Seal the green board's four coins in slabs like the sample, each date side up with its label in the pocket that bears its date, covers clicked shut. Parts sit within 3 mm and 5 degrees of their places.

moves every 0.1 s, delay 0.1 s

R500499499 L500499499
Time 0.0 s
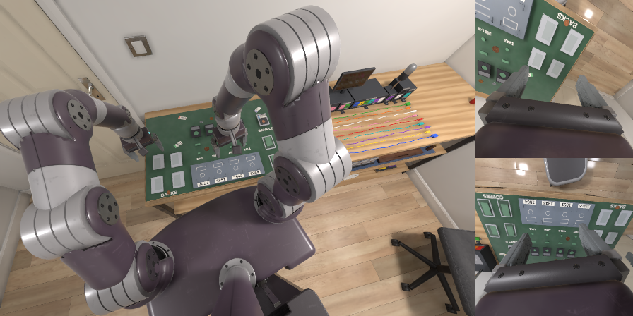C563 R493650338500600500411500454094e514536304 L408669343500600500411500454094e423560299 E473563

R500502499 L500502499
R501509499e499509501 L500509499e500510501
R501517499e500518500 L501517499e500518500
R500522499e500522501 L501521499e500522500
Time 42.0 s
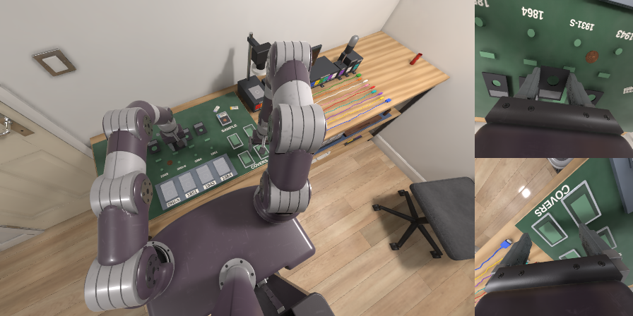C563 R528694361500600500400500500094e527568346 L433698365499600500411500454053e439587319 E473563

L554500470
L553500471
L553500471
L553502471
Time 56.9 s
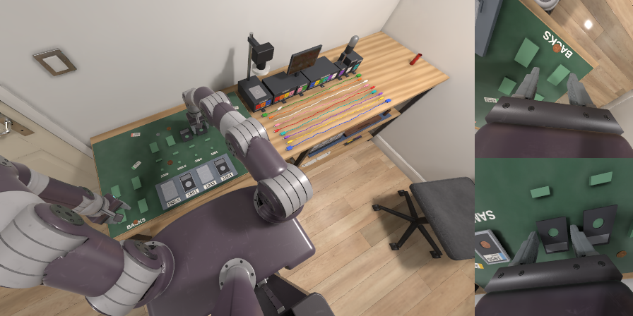C563 R451706400500600500411499455063e483611351 L381693286499600500442499418057e392567278 E473563

R501500499
hold
R501499499500500500488
hold
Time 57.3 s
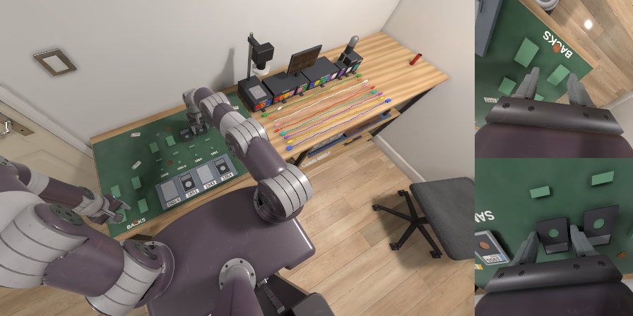C563 R451706400500600500411500455052e483611351 L381693286499600500442499418057e392567279 E473563

hold
hold
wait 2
R502495499
R502490498
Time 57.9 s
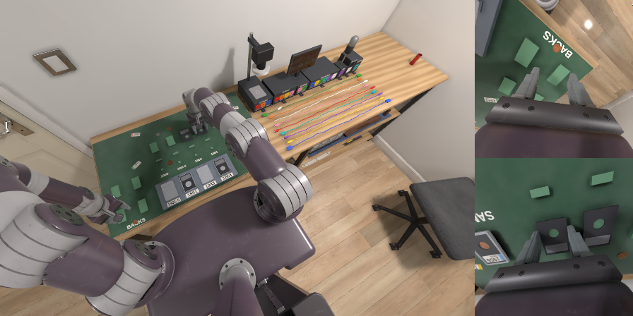C563 R451705399500600500411500455053e483610351 L381693286500600500442499418057e392567278 E473563

R502486490
R504484479
R507485466
R509489454
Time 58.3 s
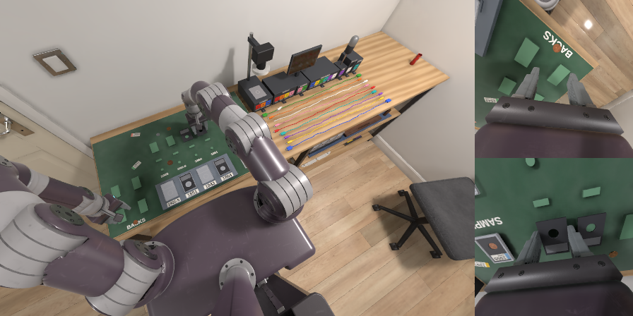C563 R452700391499600500411500455053e483596348 L381693286500600499442499418057e392567278 E473563

R511494444
R512497439
R512499438
R511500437
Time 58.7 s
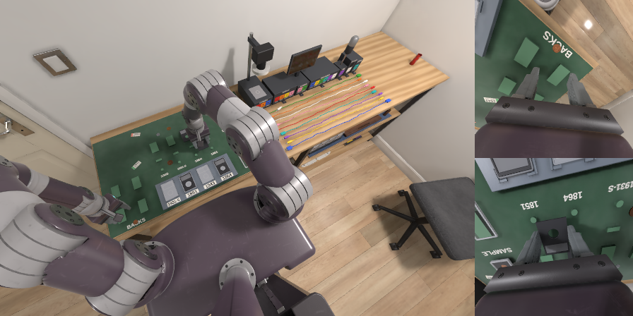C563 R457698362499600501411500455053e481581338 L381693286500600500442499418057e392567279 E473563

R511503437
R512505440
R510506449499499500500
R508506460
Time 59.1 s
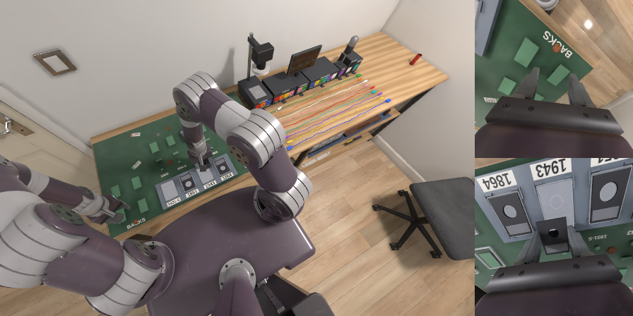C563 R461700338499600501411500454053e477576327 L381693286500600500442499418057e392567279 E473563

R506506474
R504506485
R502504493
hold
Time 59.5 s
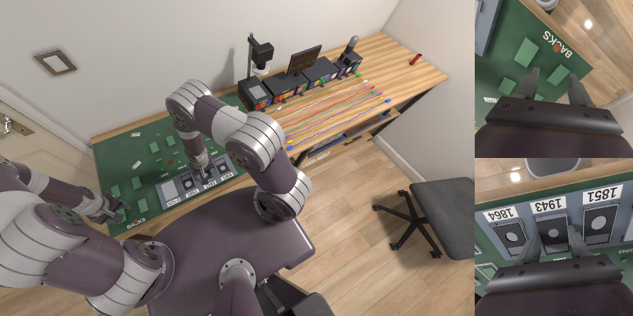C563 R462703332499600500411500454053e475577323 L381693286500600500442499418057e392567279 E473563

L502498499
hold
hold
hold
hold
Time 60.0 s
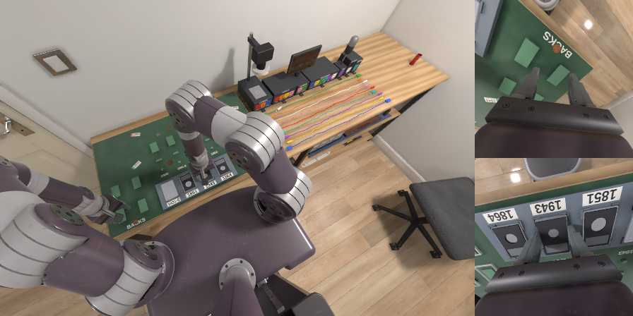C563 R462703332499600500411499454053e475577324 L381693286500600500442499418057e392567279 E473563

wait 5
R501501500
R502503500501501499500
R502503500
R501502500500500500500
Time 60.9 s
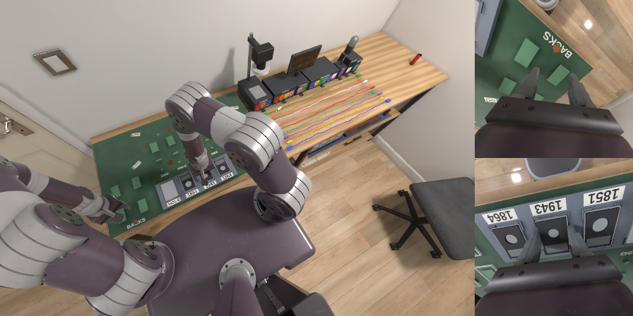C563 R462704333501600500411501454053e474578323 L381693286500600500442499418057e392567279 E473563

hold
R501499499500500500504
R501499499
hold
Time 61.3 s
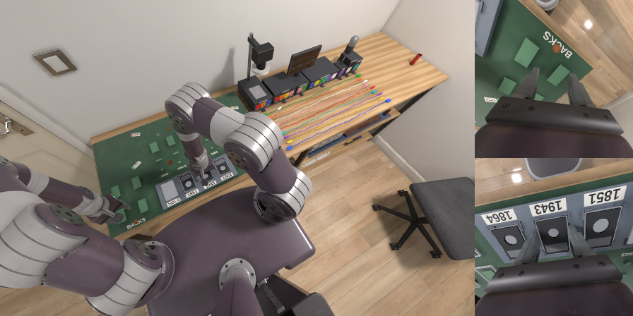C563 R462704332501600500411501454057e474578324 L381693286500600500442499418057e392567279 E473563

hold
R501495500
R501490501
R497486507
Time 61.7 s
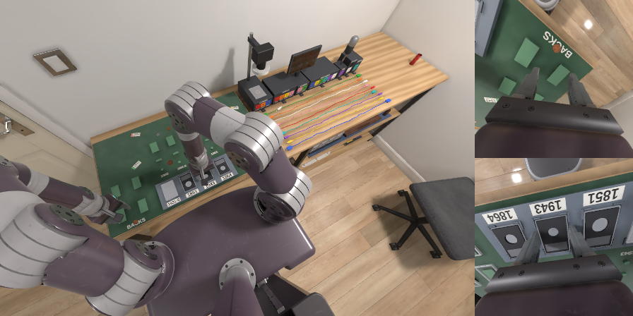C563 R462701333501600500411501454057e474577323 L381693286500600500442499418057e392567279 E473563

R493486515500500500506
R486490527
R481494537
R478497544
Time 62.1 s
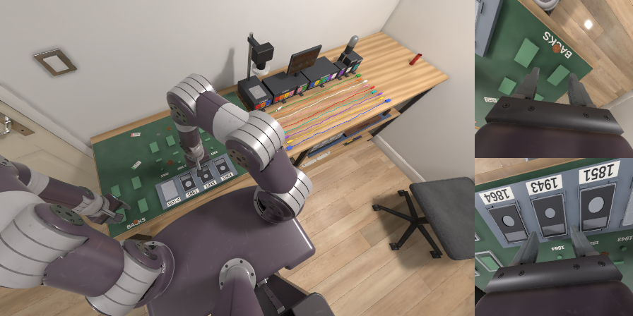C563 R455698347501600500411501454063e476576327 L381693286500600500442499418057e392567279 E473563

R476499547
R475499548
R475499549
R475502549
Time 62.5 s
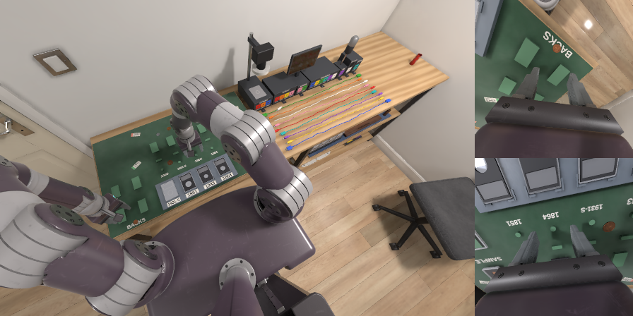C563 R443698368501600499411501454063e475585336 L382693286499600500442499418057e392567279 E473563

R476505547501500501500
R480506539
R484506530
R490506520
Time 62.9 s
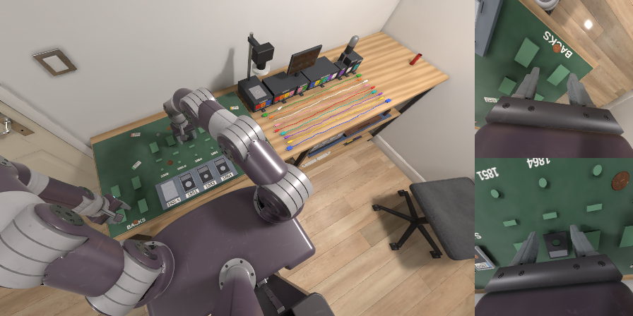C563 R436700383501600499411500454063e474602342 L382693286499600500442499418057e392567278 E473563

R495506511
R498503504
hold
hold
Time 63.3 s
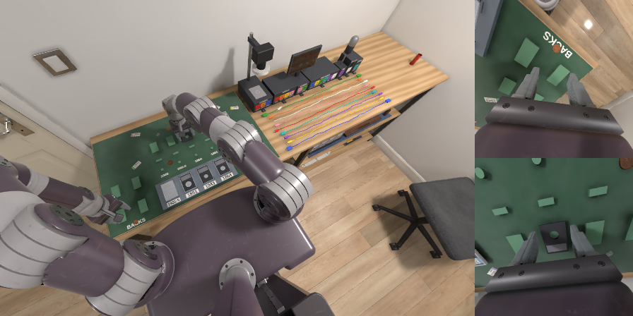C563 R434702386500600500411500454063e474607343 L382693286500600500442499418057e392567278 E473563

hold
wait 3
R502505501
R502510501
R502510501
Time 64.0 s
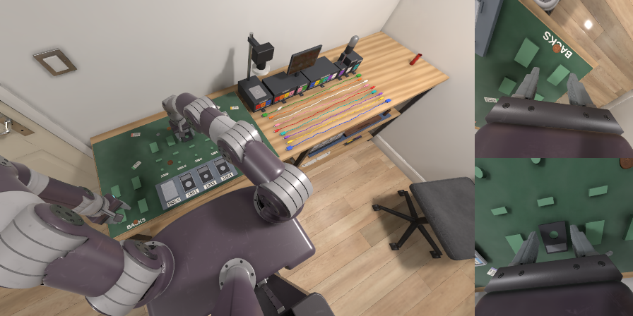C563 R434704387500600500411500454063e474610343 L382693286500600500442499418057e392567279 E473563

R501506500
hold
R501500499
hold
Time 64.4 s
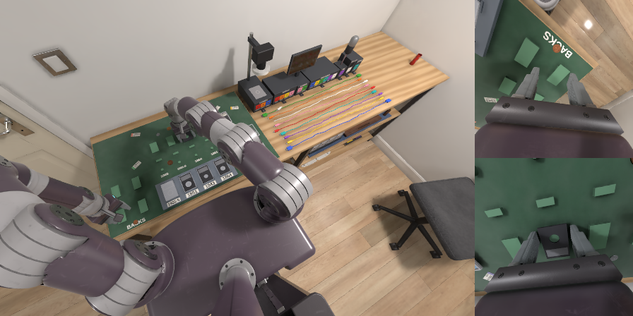C563 R434706387500600500411500454063e474612343 L382693286500600500442499418057e392567279 E473563

hold
R502498500500500501488
hold
R501499499
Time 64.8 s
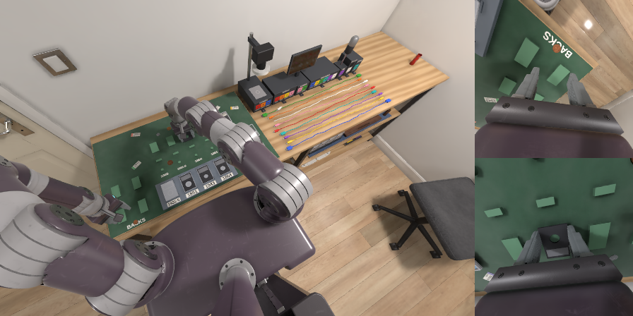C563 R434706387500600500411500454052e474612343 L382693286500600500442499418057e392567278 E473563

hold
hold
hold
R502495499
R502490498
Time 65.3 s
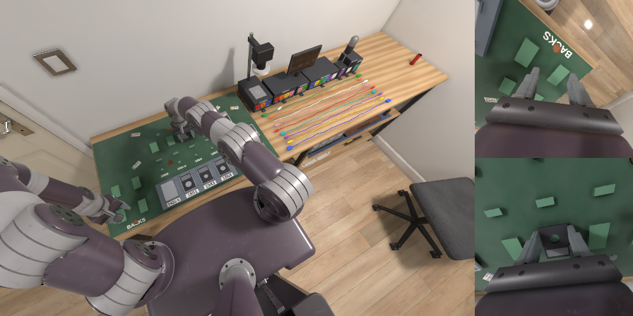C563 R434706387500600500411500454053e474611343 L382693286500600500442499418057e392567278 E473563

R500486491
R498484480
R497484467
R497486456
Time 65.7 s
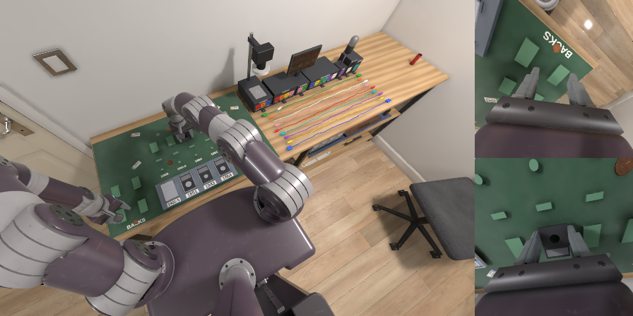C563 R433700378499600501411500454053e472599339 L382693285500600500442499418057e392567278 E473563

R496492447
R495497442
R494499440
R494499439
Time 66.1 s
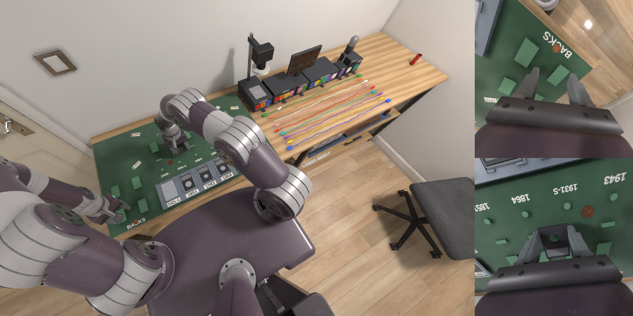C563 R430698354499600501411500454053e467587327 L382693286500600500442499418057e392567279 E473563

R494500440
R495500440499499500500
R495502441
R494504443
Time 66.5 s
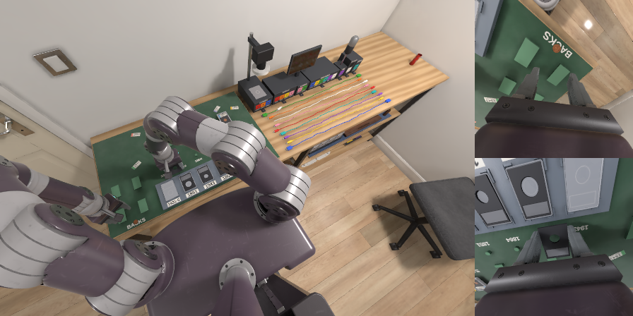C563 R427698332499600501411500454053e462582313 L382693286500600500442499418057e393567279 E473563

R495505451499500500500
R497506462
R498507475
R500506485
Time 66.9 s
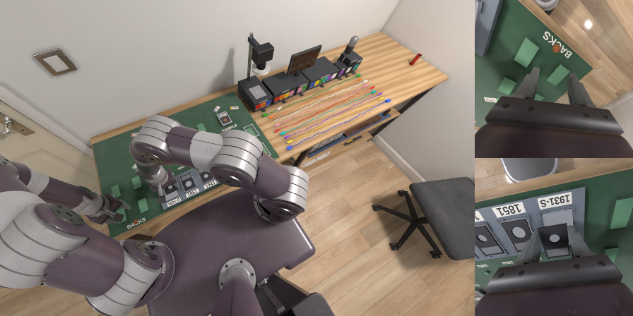C563 R425700313500600501411500454053e459583303 L382693286500600500442499418057e393567279 E473563

R500503493
hold
hold
hold
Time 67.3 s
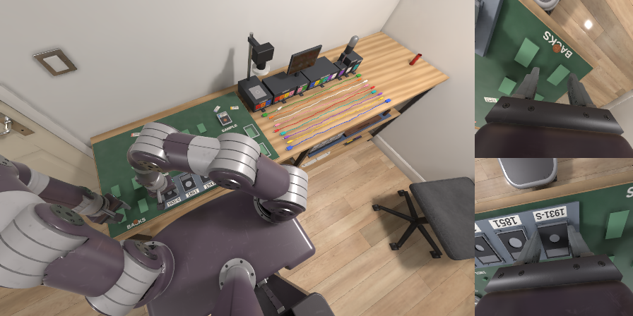C563 R425702310500600500411500454053e458584302 L382693286500600500442499418057e393567279 E473563

hold
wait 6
R501503501
R501505503
R501505502
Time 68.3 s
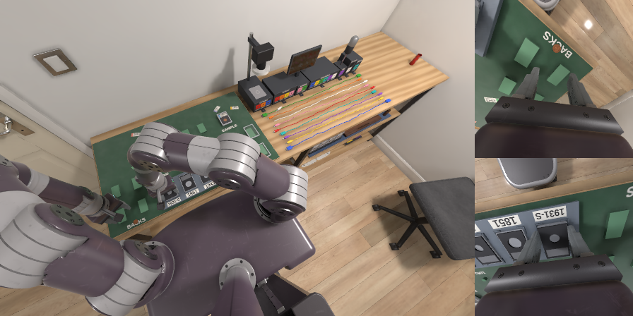C563 R425703311500600500411500454053e458585302 L382693286500600500442499418057e393567279 E473563

R501503500
hold
R501500500500500500504
hold
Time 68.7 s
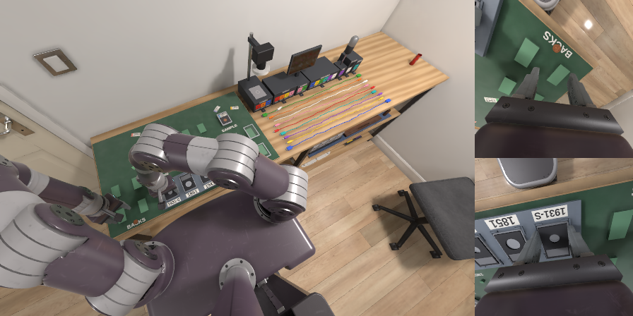C563 R425704311500600500411500454053e458586302 L382693286500600500442499418057e393567279 E473563

hold
hold
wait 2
E507499
E529496
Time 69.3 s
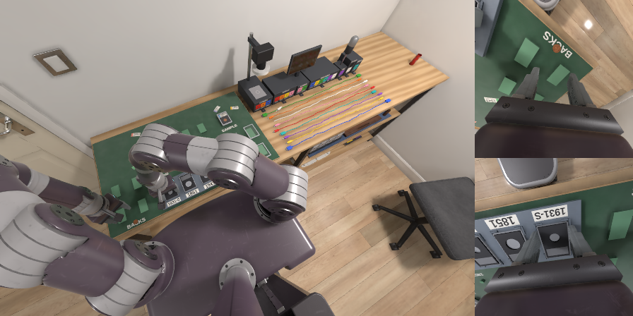C563 R425704311500600500411500454057e458586303 L382693287500600500442499419057e393567280 E473563

E560493
E593489
E619485
E634483
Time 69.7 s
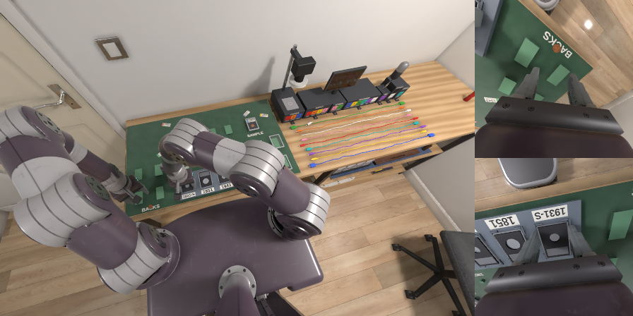C560 R462705334500600500400500495057e488587313 L412694329499600500414499449057e419568318 E497560

E636483
E625485
E601488
E567492
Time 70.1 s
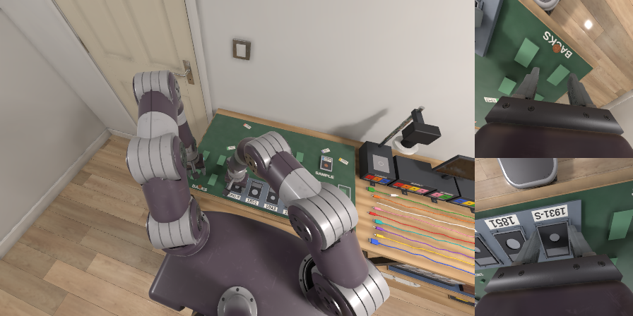C556 R515706338500600500411500545057e528588306 L470695359499600500400499499057e471568346 E527557

hold
hold
hold
hold
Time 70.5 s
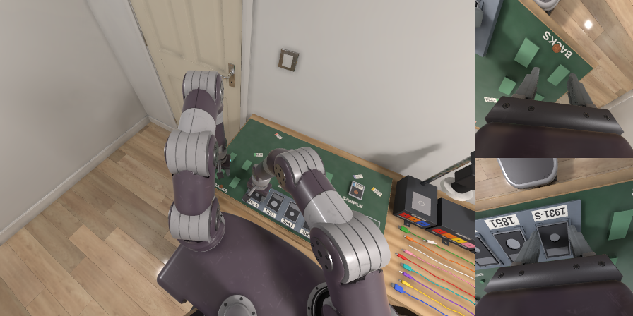C556 R523706337500600500415500552057e533588304 L480695361499600500400499507057e480569348 E531556

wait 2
R500499499
R500494499
R500488499
R500483499
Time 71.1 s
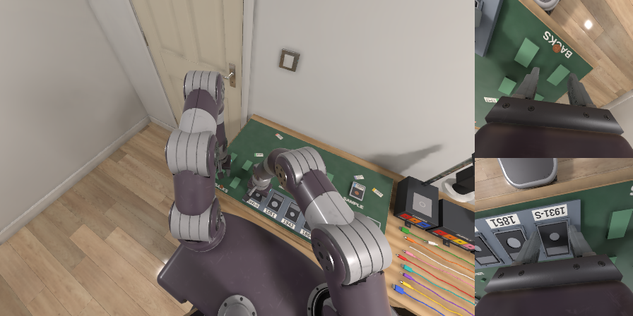C556 R523703337500600500415500552057e533586303 L480695361499600500400499507057e480569348 E531556

R500482498
R500488498
hold
hold
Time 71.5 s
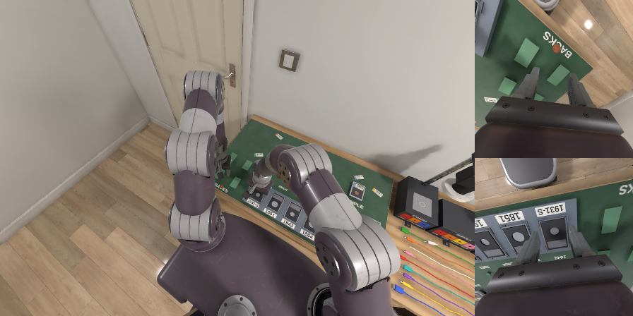C556 R523699336500600500415500552057e534582302 L480695361499600500400499507057e480569348 E531556

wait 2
B500500497
R501499499 B498499490
B496498479
B495497467
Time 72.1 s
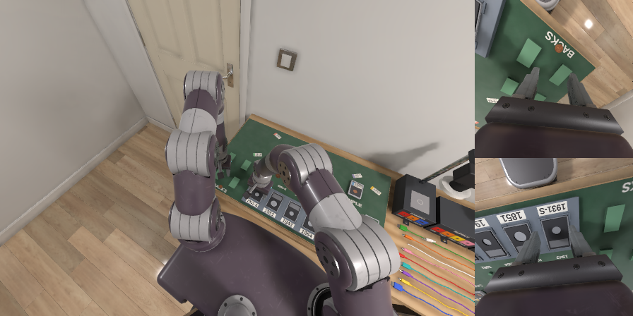C556 R524699336500600500415500552057e533582302 L480695360500600500400500507057e479569347 E531556

L501499498 B493496457
B491495447
B490494439
B490494434
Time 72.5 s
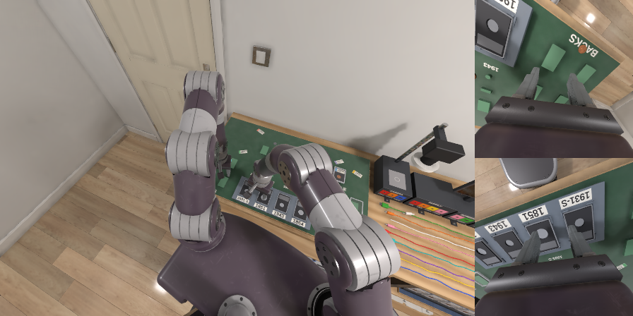C556 R524699336500600500415500552057e534582302 L480695361499600500400499507057e480569348 E531556

B488494429
L500499499 B487494425
B487494423
B488494425
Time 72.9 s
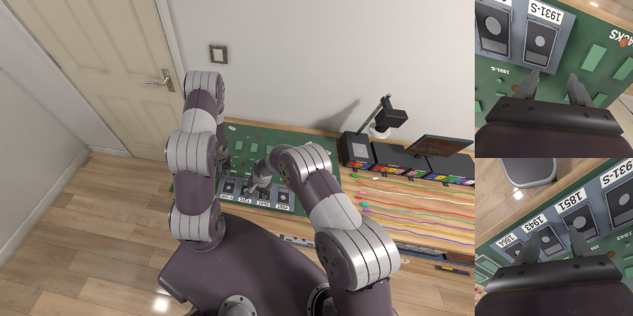C556 R523699336500600500415500552057e534582302 L480695361499600500400499507057e480569348 E531556

B488493427
B489493430
B490494435
B491495443
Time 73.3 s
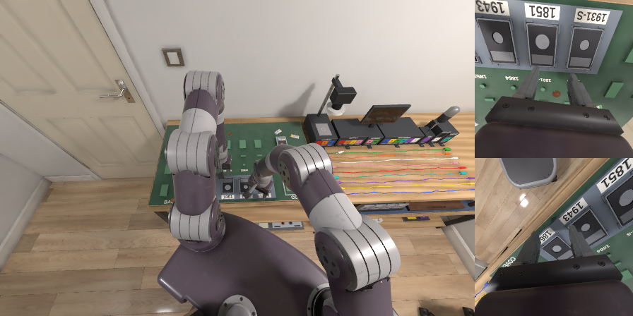C556 R523699337500600500415500552057e534582302 L480695361499600500400499507057e479569348 E531556

B492496451
B493497460
B495498471
B497498482
